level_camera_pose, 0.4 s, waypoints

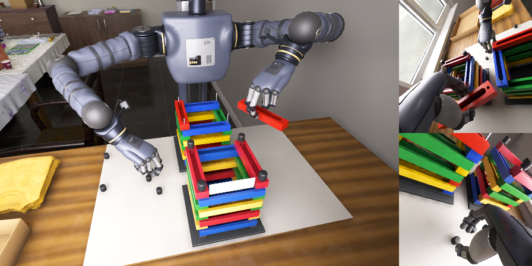R -163 508 479, 0 100 0, 97 0 -24, 30, tips 15 25 124, 23 69 125, 6 69 125, -10 40 66, -22 39 59. L 161 321 520, 0 100 -1, 78 0 63, 22, tips 15 -28 124, 24 -66 125, 7 -66 125, -10 -42 56, -22 -42 51. Base. Camera 564, 0 61 79, 100 0 0
R459627370500600500597500476030t500500500i500500500m500500500r500500500l500500500 L540580380500600499578500563022t500500500i500500500m500500500r500500500l500500500 B500500500

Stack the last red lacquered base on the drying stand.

R459627370500600500597500476029t500501500 L518582409500600500598500522008t502478493i499511496m500512496l501500500
